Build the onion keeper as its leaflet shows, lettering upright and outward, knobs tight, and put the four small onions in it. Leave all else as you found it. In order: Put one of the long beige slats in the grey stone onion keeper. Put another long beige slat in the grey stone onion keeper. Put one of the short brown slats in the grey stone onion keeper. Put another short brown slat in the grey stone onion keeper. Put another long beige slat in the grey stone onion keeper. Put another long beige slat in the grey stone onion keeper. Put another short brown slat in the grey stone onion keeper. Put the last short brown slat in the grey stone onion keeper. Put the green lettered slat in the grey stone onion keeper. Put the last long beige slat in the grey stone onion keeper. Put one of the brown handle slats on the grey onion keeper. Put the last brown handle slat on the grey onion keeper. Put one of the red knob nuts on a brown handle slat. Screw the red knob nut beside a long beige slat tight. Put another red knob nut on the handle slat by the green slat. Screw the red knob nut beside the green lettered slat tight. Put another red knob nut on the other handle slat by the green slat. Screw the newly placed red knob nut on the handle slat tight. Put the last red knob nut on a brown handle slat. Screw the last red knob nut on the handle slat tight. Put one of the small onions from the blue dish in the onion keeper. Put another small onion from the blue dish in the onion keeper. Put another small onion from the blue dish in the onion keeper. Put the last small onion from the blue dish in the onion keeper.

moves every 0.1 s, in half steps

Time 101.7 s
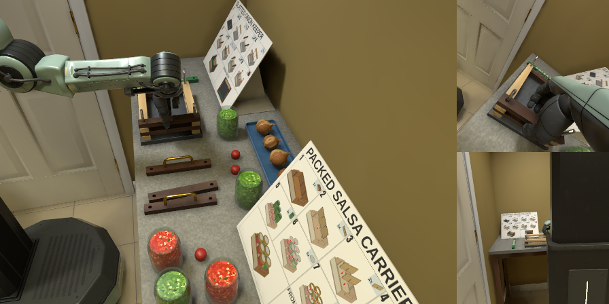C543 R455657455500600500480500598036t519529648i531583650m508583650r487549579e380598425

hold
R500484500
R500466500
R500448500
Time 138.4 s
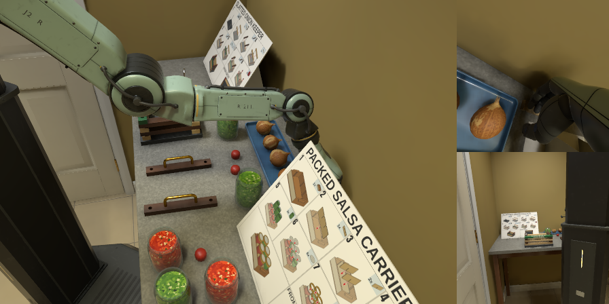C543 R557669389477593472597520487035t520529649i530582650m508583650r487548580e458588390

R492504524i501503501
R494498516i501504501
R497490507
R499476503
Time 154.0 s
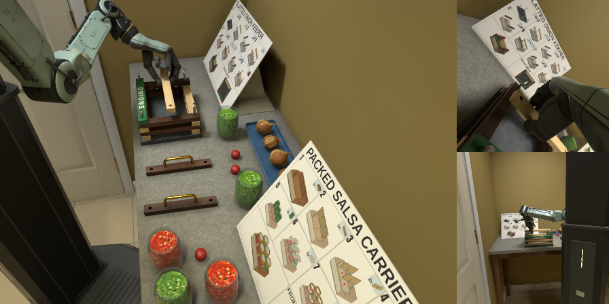C543 R449649497520593469596488524020t519537648i531575649m508576649r486552567e399603417

R498516501
R502506499500500500500
hold
hold
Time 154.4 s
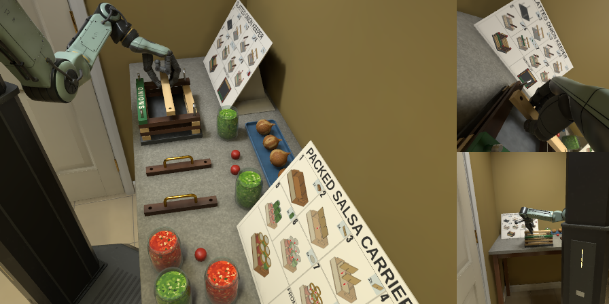C543 R449651497519593469596488524020t519537648i531575649m508576649r486552567e399603418

R500506500
R500514500
R500520500
R500520500
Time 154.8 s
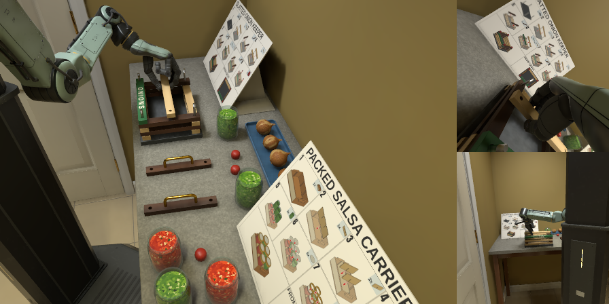C543 R449654497519593469596488524020t519537648i531575649m508576649r486552567e399603418

R500516500
R500508500t502523492i498489497m500489495
Rt500508498i499496499m500496499
R499500498t500499500i500501500m499500500
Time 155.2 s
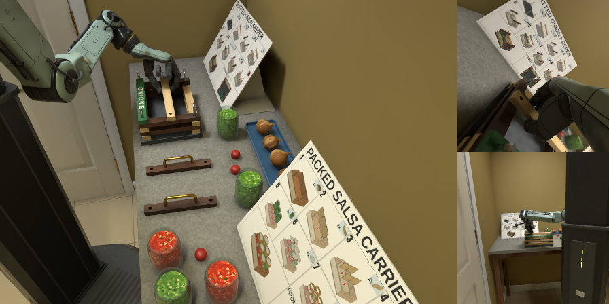C543 R449656497519593470596488524021t519536648i530576649m508577649r486552567e399603418

Rm500501500
R500500500i500501500m500501500
Rt500500499i500501500m500501500
Rt500498500i500503500m500503500
Rt500494500i500506500m500506500r500499503
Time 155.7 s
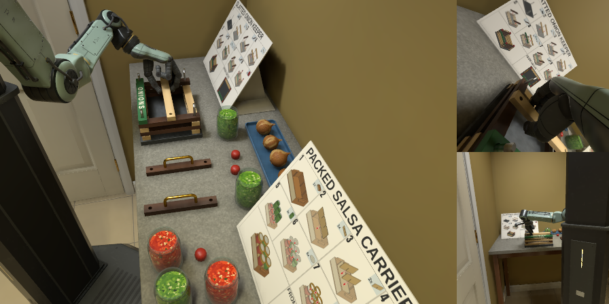C543 R449656497519593469596488524026t519534648i530578650m508579650r486552567e399603418

Rm500504500r500499506
Rt500497500i500502500r500499506
Rr500499507
Rr500499506
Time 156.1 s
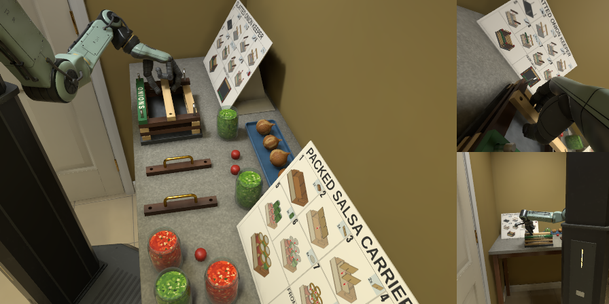C543 R449656497519593469596488524035t519529648i530583650m508583650r487550575e399603418

Rr500499505
Rr500499502
hold
R500498500
R501486497
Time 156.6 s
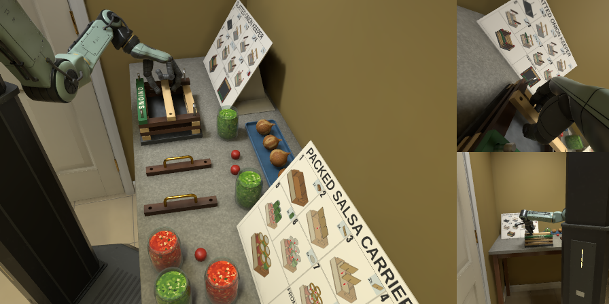C543 R449656497519593469596488524035t519529648i530583650m508583650r487549579e399603418

R501474494504500502500
R506466479513500508500
R512460463522500514500
R515464450527500518500
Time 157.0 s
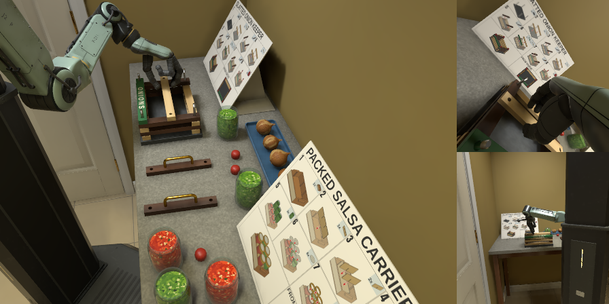C543 R450649493514597478597492523035t519529648i530583650m508583650r487548579e400606410

R518474440532498522500
R515488450529498519500
R509500470519500511500
R504506488508502504500
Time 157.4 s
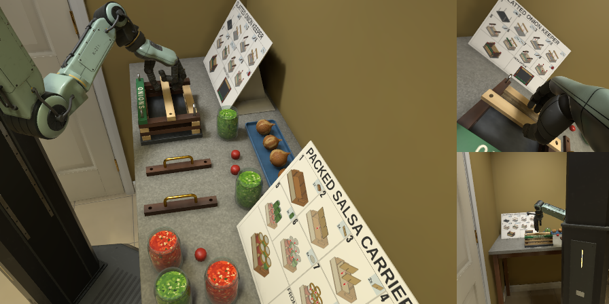C543 R452646484500600499597500524035t519529648i530583650m508583650r487548579e399610393

R501504497
R499500503500500500500
hold
hold
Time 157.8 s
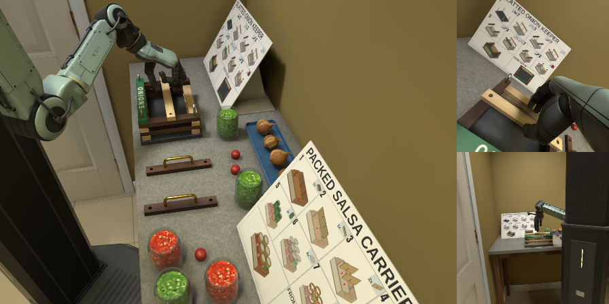C543 R452646484500600500597500523035t519529648i530583650m508583650r487548579e399610393

hold
R501510497
R501522497
R501528497
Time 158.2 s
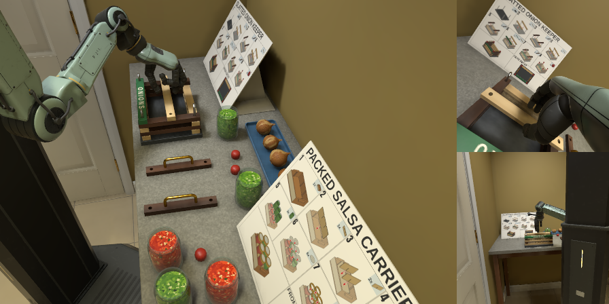C543 R452648483500600500597500523035t519529648i530583650m508583650r487548579e399610392

R502530499
R502524499
R499516498
hold
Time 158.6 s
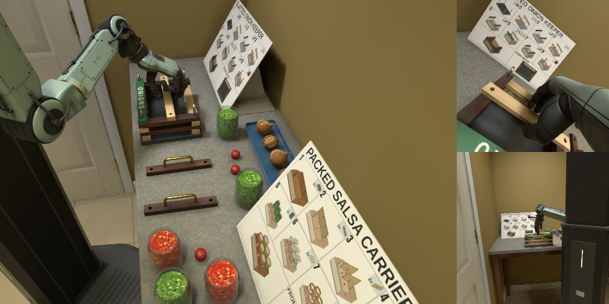C543 R452654483500600500597500523035t519529648i530583650m508583650r487548579e399610391

hold
Rt500501500m500498500
Rt500504500i500496500m500495500
Rt500508500i500493500
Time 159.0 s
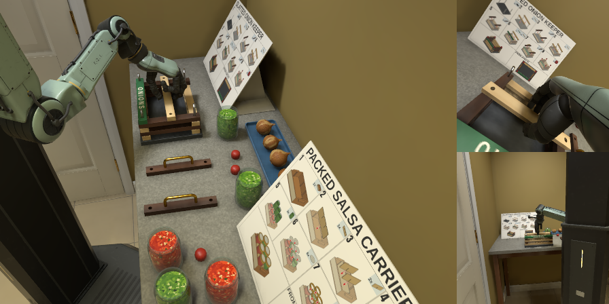C543 R452654483500600500597500523030t519531648i531580650m508580650r487548579e399610391

Rt500503500i500496500m500495500
Rt500503500i500496500m500495500
Rt501505499m500497499
Rt502521494i499491497m500492496r500500497
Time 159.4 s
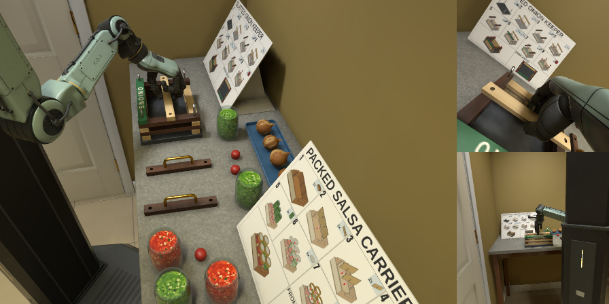C543 R452654483500600500597500523023t519534648i531576650m508576650r487548579e399610391

Rt504534487i498485495m499486493
Rt504536485i498483494m499484492r500500496
Rt504536485i497481493m499482492r500500497
Rr500500497
